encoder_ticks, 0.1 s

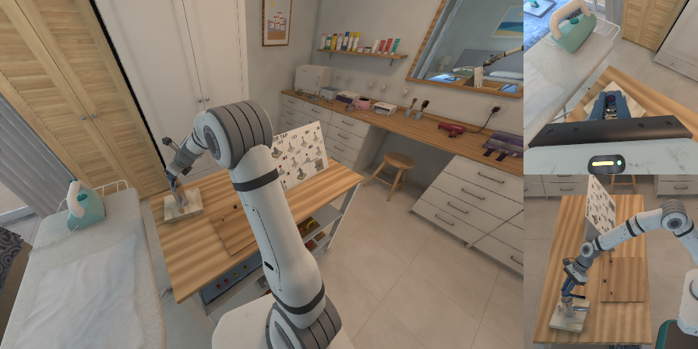R joints -17 28 96 55 30 101, 677 279 208, 41 55 -72, 80 -60 0, 16. Torso joints 501. Base. Camera 4 120 683, 72 -27 -64, -35 -94 0
1859,2365,3146,2676,2389,3193,16,501,0,0,2048

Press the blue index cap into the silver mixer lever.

1857,2370,3146,2684,2384,3186,0,501,0,0,2048
